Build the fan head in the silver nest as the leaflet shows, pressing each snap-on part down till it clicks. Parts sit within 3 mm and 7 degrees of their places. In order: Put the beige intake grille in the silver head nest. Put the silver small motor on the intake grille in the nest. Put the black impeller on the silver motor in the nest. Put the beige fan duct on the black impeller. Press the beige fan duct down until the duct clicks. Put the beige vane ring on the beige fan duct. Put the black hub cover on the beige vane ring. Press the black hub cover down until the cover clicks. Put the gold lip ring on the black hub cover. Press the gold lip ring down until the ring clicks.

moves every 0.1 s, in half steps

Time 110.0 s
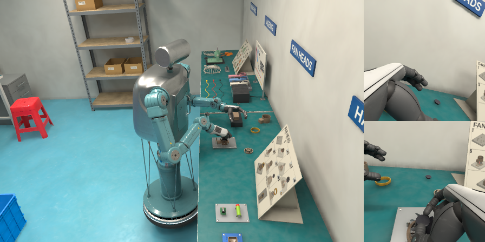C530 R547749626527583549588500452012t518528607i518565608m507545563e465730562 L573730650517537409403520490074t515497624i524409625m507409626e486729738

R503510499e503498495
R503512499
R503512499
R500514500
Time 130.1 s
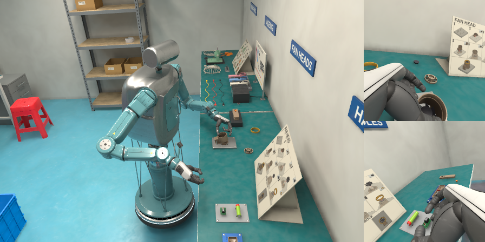C530 R506724507586550512513500401017t517524606i517569607m507544574e390695537 L547743627492558419400497507038t514490624i514419625m506456574e488731728

Li501502500
Lt501497500
hold
L501500498
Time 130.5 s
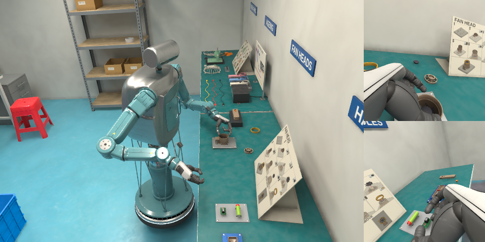C530 R506724507586550512514500401017t517524606i517569607m507544574e390695537 L547743627492558419400497508033t515486624i515420625m506456574e488731728

hold
hold
hold
L500498500t500496500i500504500
L500496500t500494500i500507500
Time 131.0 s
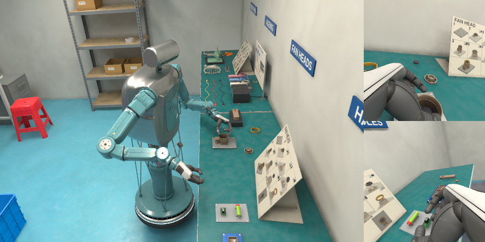C530 R506724507586550512514500401017t517524606i517569607m507544574e390695537 L547742627492558419400497508030t515484624i515422625m506456574e488731728

L500498500t500499500i500502500
L500504500t500497500i500504500
L500512500t500499500i500499500
L500518500t500499500
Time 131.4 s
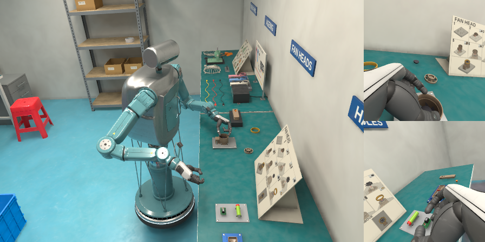C530 R506724507586550512514500401017t517524606i517569607m507544574e390695537 L547743627492558419400497508026t516482624i515426626m506456574e488731728

L499520502i500499500
L499522502
L499526502
L499522502t497502501
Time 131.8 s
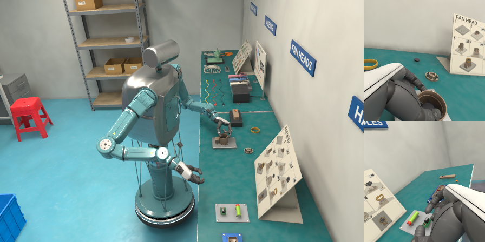C530 R506724507586550512514500401017t517524606i517569607m507544574e390695537 L548746627492558419400497507024t519480624i515424626m506456574e487731728

L497518501t495503501
L496512500t492507501i500498500
L496496498t490510500i500496500
L496482498t489511499i500497500
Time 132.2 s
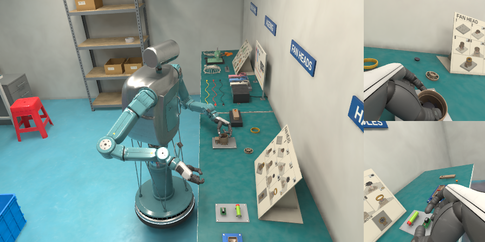C530 R507725507586550512513500401017t517524606i517569607m507544574e390695537 L548746627492558419400496507026t518480625i515422626m506456574e487731728

L496476498t489512499m500500501
L496478500t493511499
Lt496508499
hold
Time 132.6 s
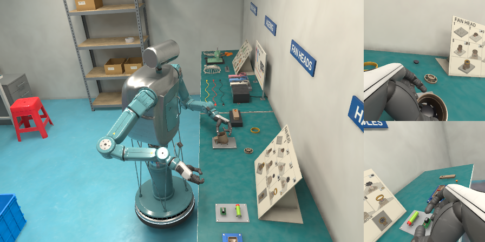C530 R506724507586550512514500401017t517524606i517569607m507544574e390695537 L547743627492559419400497507036t510490624i515421626m506456575e488731728

Lt501503500
Lt502502501
L500498500t504498501i500503500
L500496500t504495501
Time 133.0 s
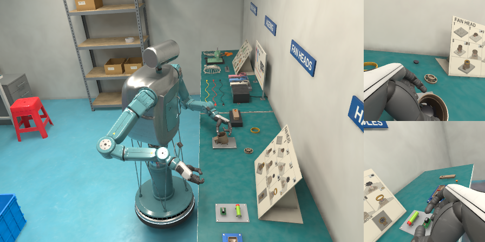C530 R506724507586550512514500401017t517524606i517569607m507544574e390695537 L547743627492558419400497507036t512490624i515422626m506456575e488731728

L500494500t503495500i500503500
L500500500t502495500
L500504500t501496500
L500510500t501498500i500503500m500500499
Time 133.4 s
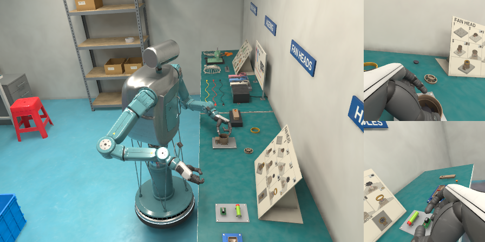C530 R506724507586550512514500401017t517524606i517569607m507544574e390695537 L547743627492558419400497508028t515484625i515424626m506456575e488731728

L500514500t501492499i501509499m500500497e498498504
L500516500t500498500i500502500m500500499e498498504
L499520502i499497500m500500501e497500503
L497522501e493502501
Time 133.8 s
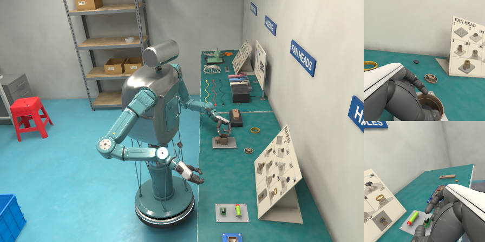C530 R506724507586550512514500401017t517524606i517569607m507544574e390695537 L547744627493557418400498508023t517480624i517428625m506456574e488731729

L499528502i498495500e493502501
L499532502t497503500i498495500e494502499
L497536501i497494500e494502499
Lt495504500i496492501e494502499
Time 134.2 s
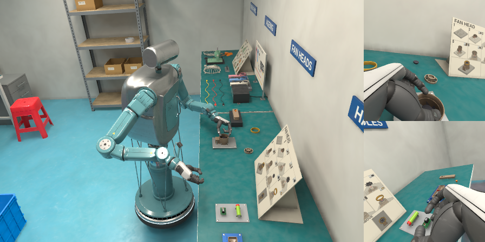C530 R506724507586550512514500401017t517524606i517569607m507544574e390695537 L548745627493556418400500508023t518480624i518429624m506456574e487731729

L497532501t495506500i496489501
L497516501t494509500i495486501
L498498499t493510500i494484501
L498492499t493511500i494484500
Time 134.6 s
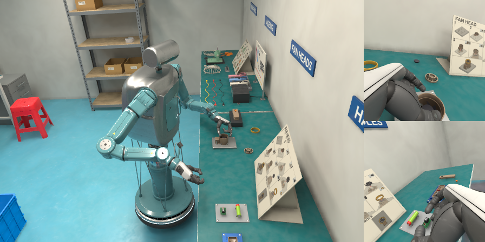C530 R507725507586550512513500401017t517524606i517569607m507544574e390695537 L548744627493558419400497507032t516483624i513415626m506456574e487731729

L497484497t492510500i500499500
Lt495509500i502506500
L496496498500500500500i503507500
Lt503499500
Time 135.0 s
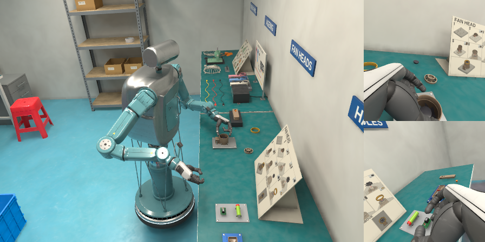C530 R506724507586550512514500401017t517524606i517569607m507544574e390695537 L547743627492558419400497507039t510492624i515419625m506456574e488731728

Lt504495500i501502500
Lt504495500
Lt502497500
L502496501t501505500i500494500
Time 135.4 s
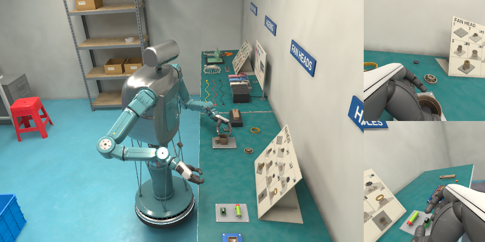C530 R506724507586550512514500401017t517524606i517569607m507544574e390695537 L547743627492558419400497507034t515487624i515420625m506456574e488731728

L502488501t501509500i500490500
L499476502
L498462504
L502452510
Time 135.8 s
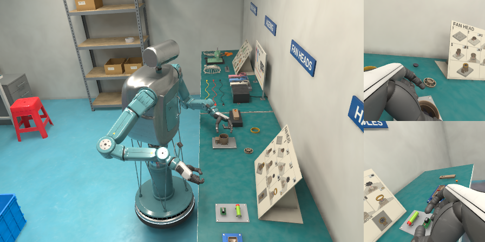C530 R506724507586550512514500401017t517524606i517569607m507544574e390695537 L547736628493558419400497507047t515495624i515411625m506456574e489731728

L504450520
L503454528e521484525
L502466525
L501480518
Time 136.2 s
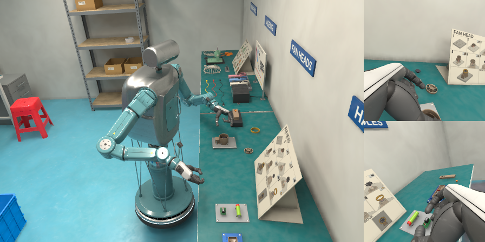C530 R506724507586550512514500401017t517524606i517569607m507544574e390695537 L548728633493558419400497507047t516496624i515411625m506456574e493728732

L501492507
L499498502
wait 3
Lt500503500i500496500
Lt500508500i500490500
Lt500513499i500486499
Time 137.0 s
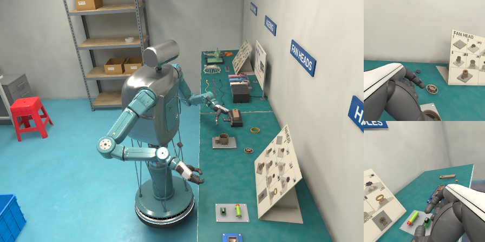C530 R506724507586550512514500401017t517524606i517569607m507544574e390695537 L548727633492558419400497507053t515499624i515406626m506456574e493728733

Lt500513498i500488498
Lt500509499
hold
hold
hold
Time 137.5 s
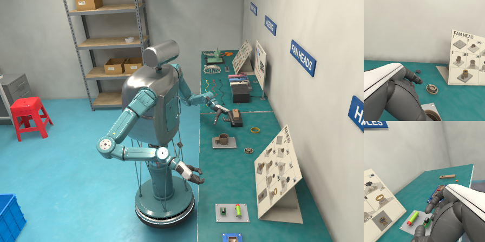C530 R506724507586550512514500401017t517524606i517569607m507544574e390695537 L548727633492558419400497507072t515513623i515395624m506456574e493728733

L512492492503498499500t500490501i500504501
L527486484507496499500t500485502i500510502
L547490469512492499500t500485499i500513501
L561500458514488498500t500488493i500508499
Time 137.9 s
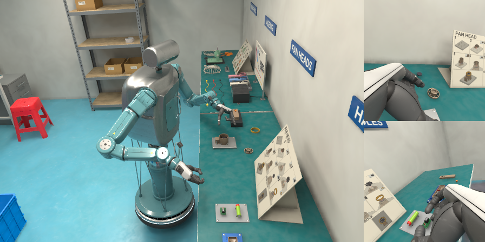C530 R506724507586550512513500401017t517524606i517569607m507544574e390695537 L553726630495562422400497504053t515499624i515406627m506456574e499728727

L568522452516486499500t500488486i500504498
L569546455516488499500t500489484i500506490
L562566460514490498500t501490489i501511483e521498446
L553578465512490497500t500495494i501510484e513500453
